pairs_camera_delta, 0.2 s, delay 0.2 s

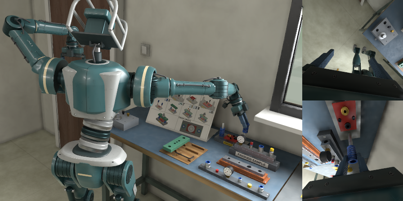R 515 133 1578, 38 93 3, 57 -26 78, 27. L -440 -182 1650, -5 93 36, 98 11 -16, 110. Base. Camera 1597, 5 -93 -36

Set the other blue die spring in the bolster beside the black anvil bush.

R: position x=-3 y=+50 z=+19 rotation rx=+0.0 ry=+0.0 rz=-0.1 grip=-27
